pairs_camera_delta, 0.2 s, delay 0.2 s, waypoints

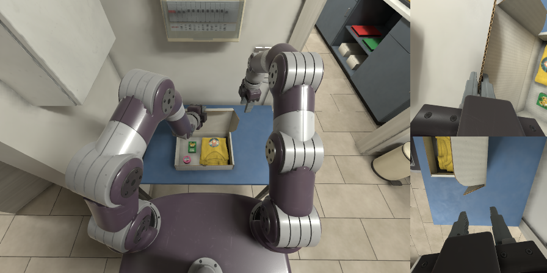R 187 -141 805, 0 52 85, -22 -83 51, 43. L -12 -123 806, 30 -44 85, 1 89 45, 9. Base. Head 0 58. Camera 912, 0 -53 -85

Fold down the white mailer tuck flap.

R: position x=+0 y=-1 z=+0 rotation rx=-0.1 ry=+0.1 rz=+0.3 | L: position x=+0 y=+10 z=+5 rotation rx=+14.5 ry=+1.8 rz=+1.6 grip=-1 | base forward=+1 left=+0 turn_left=+0.0
